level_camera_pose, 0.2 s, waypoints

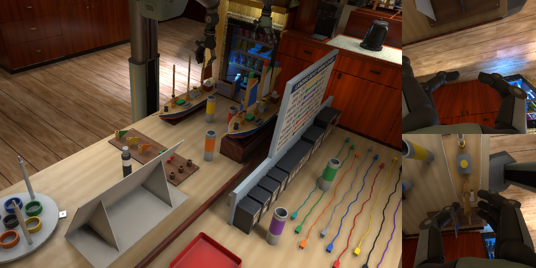R 72 645 1622, -7 100 -2, -77 -4 64, 34, tips 0 -27 145, 23 25 147, 0 25 147, -23 25 147. L 420 585 1897, 0 100 0, -56 0 83, 32, tips 0 26 129, 23 -103 129, 0 -24 131, -23 -103 129. Base. Camera 1726, 4 57 82, 100 -7 0
R518661655493600498423496564034t500500500i500500500m500500500r500500500 L605646724500600500444500583032t500500500i500500500m500500500r500500500 B500500500

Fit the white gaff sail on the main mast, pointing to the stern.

R518658656493600498423495564035t500499500
